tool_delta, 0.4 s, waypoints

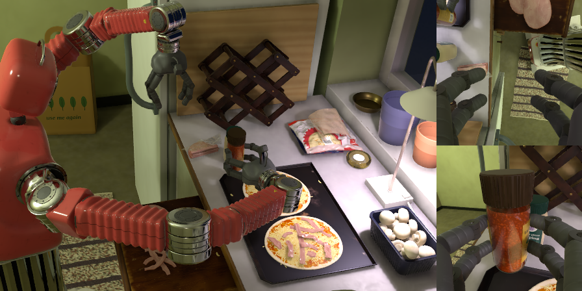R 107 967 1270, -50 14 86, 87 1 50, 41, tips 18 -29 146, 18 28 145, -18 27 145, -18 -27 147. L -88 831 1329, 4 99 -9, -94 0 -34, 57, tips 18 37 146, 18 -36 147, -18 -36 147, -18 36 146. Camera 1966, 3 59 80, 100 -5 0

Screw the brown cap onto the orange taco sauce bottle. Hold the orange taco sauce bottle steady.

R492602532475501503485t500536484i500454476m500454476r500549472 L500500500500500500499t500500500i500500500m500500500r500500500
